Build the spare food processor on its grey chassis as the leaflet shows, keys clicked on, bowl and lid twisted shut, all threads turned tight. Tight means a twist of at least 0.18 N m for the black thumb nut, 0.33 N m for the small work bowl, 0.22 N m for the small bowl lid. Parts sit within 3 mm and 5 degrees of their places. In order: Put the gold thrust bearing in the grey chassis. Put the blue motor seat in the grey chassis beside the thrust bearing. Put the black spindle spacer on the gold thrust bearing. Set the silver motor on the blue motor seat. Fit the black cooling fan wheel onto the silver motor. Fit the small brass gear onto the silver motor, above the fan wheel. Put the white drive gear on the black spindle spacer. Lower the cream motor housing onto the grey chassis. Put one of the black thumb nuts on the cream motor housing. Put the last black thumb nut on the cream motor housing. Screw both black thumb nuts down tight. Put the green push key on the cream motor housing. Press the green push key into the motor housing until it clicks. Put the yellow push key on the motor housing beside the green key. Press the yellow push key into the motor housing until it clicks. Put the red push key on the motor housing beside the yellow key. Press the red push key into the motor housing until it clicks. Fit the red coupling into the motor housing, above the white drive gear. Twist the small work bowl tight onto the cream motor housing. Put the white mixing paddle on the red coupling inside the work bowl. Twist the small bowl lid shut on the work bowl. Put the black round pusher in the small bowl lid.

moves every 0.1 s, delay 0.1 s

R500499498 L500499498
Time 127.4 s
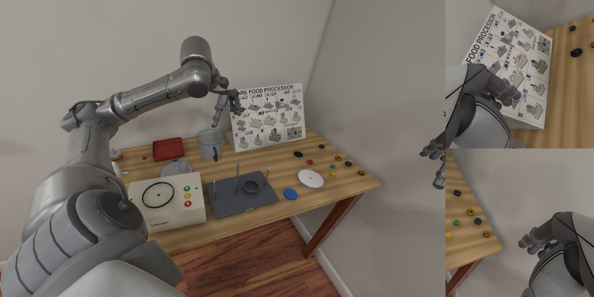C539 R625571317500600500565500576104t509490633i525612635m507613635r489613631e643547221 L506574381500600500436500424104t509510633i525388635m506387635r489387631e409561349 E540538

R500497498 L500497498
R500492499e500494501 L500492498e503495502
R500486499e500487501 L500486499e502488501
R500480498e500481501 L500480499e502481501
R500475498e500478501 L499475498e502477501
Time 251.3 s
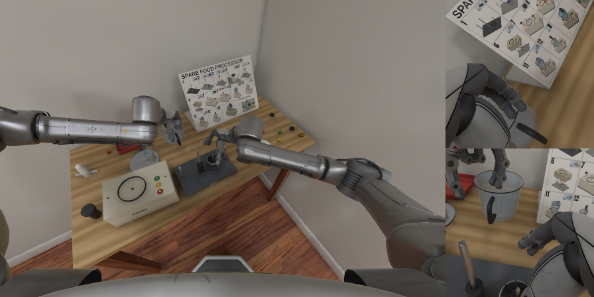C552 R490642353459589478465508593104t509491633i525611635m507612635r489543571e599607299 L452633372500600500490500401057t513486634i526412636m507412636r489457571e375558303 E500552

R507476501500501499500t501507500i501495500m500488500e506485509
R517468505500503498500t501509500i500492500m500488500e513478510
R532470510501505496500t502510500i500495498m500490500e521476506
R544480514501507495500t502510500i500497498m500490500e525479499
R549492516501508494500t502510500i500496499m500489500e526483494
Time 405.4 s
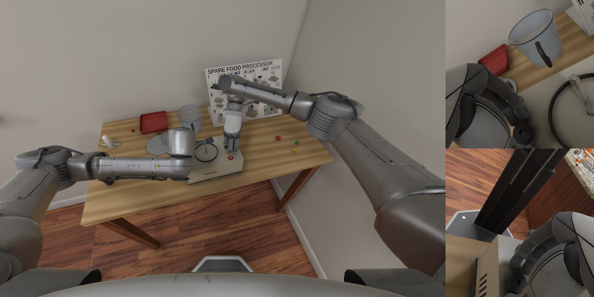C552 R514641362500600498480498402033t515526634i526575635m507575635r489544571e572573326 L464641349499600502544502410034t514474634i526424636m507425635r489456571e390594302 E500552

R500499498
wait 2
R500499499500501500500 L500499499500501500500t500499500i500502500m500501500
R500499499500502500500t501504500i500496500m500496500 L501499499500502500500t501495500i500505500m500504500
R501499499501503500500t501505500m500495500 L501499499500503500500i500506500m500505500
R501499498501503500500i500496500 L501499499500503500500t501495500i500505500m500505500
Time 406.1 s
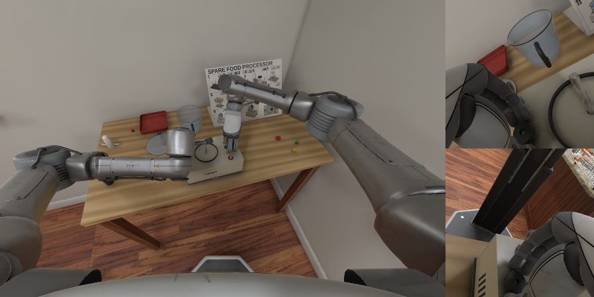C552 R514641362500600499477499403027t515528634i526572635m507572635r489544571e573573326 L464641349499600501542502409026t515471634i526429636m507428635r489456571e390593302 E500552

R501499498500503501500i499500500m500499500 L501499499500503500500t500496499i499503499m500502499
R501499498500506501500t501513497i499495499m500496498r500500498 L500499499500506500500t501486496i499506498m499505497r500500498
R501500498500524500500t503526491i498489496m500490495r500500497 L500499499500523500500t502477493i498510497m499509496r500500497
R501500498500543500500t504535486i498484495m499486494r500500497e539506490 L501499499500543500500t502479493r500500497e463469486
R501499497500552501500t503530488i499490496m499491496r500500497 L501498499501552500500t502475491i498510496m500507497r500500497
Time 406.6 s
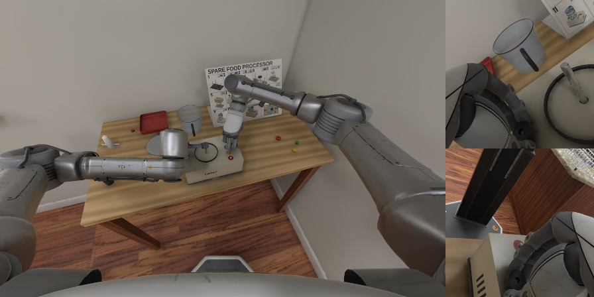C552 R514641362500600499444500417017t516532633i525567634m506565632r489544568e583575323 L464641349499600501508501400018t516468634i525434635m506434633r489456568e381586298 E500552

R501498496500553501500t503530489i499488497m500491497r500500497 L500498498500553499500t502477492i499509497m500506498r500500497e464458484
R501498496500554501500t503528489r500500497 L500499498500554499500t501480493i499508497m500505498r500500497
R501499497501553501500t502526491i499490497m500493498r500501497 L500499499500554498500t501482494i499508498r500500497
R500499496501549502500t501521493i499493497m500495498r500501497 L500498498499550498500t501484495i499507498m500504499r500499497e497446512
R500499496501545502500t501515496i499496498m500497499r500501497e526519477 L501499498499545498500t500485495i499506498r500499497
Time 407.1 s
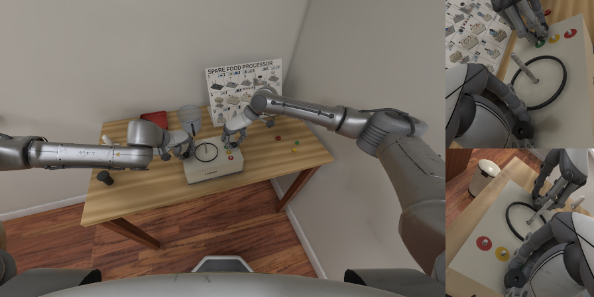C552 R514641363501600500400501499017t516532634i526567634m507566633r489545563e607577313 L464641349500600501422500438018t516467633i526433635m506432634r489456564e369562296 E500552

R499499496500538502500t500510497i499498499m500499499r500501497e515528479 L502498499500537499500t500486496
R499498496501527502500t500509498m500499500 L502498499500526499500t500486496i499505499m501504499r500499498e529442531
R499498496501520502500t500509498m500499500r500501499 L501498499499520499500t500485496e533447529
R498498497501518501500t501513496i500495499m500497499 L500498500500517500500t500484496r500499499
R498499497501517500500t501515495m500495498 L501498500500516501500t500486496i499505498r500499499
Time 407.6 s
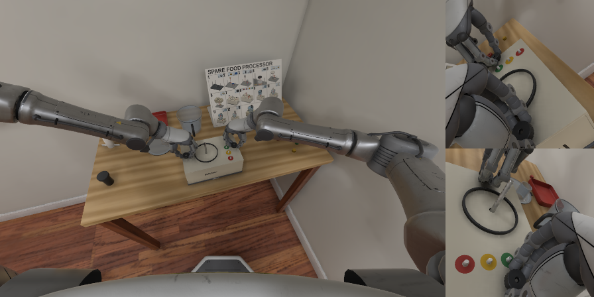C552 R514641363499600500412499548019t516532634i525568634m507567634r489546560e612588304 L464641349502600501401502483018t516467633i526433635m506433634r489454561e381535309 E500552

R498498497501517500500t501516496i499493499m500494498 L502498499500517501500t499489497m500503499
R497499497500523500500t501515496i499492498 L501499498500524501500t499492497i499503498m500502499
R497499497500537500500t501514496 L501499499499537501500t499492497i499503499m500501499e508536509
R498499498500548500500t501513497i499495499m500496499 L501498498499549500500t499491497i499504499m500502499
R498499498501553500500t500510498i499496499m500497499 L502498498499554500500t500486496i498508498m500506498e533527524
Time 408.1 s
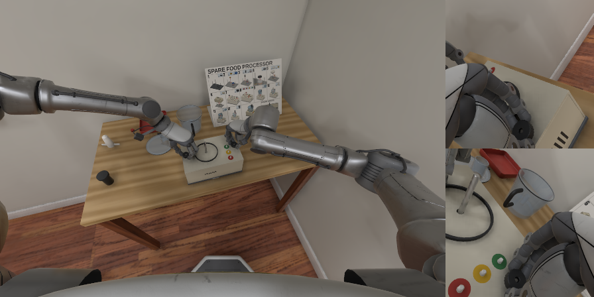C552 R514641363499600500452499588018t516532634i526567635m507566634r489546560e605603299 L464641349501600501408501539019t516467633i526432635m506432634r489454560e384547312 E500552

R498498498501546500500t500508498i499498499m500498499 L502498498499546500500t501478493i498511497m500509497
R498498498501525500500t500506499m500499500 L502498498499525500500t500479493
R498499498501508499500t500505499i500499500m499500500r500500501 Lt500478493
Rt500504499i500499500r500499502 Lt500481494i499509497
Rt500503499i500499500r500499503 Lt500483495i499508498m500506498
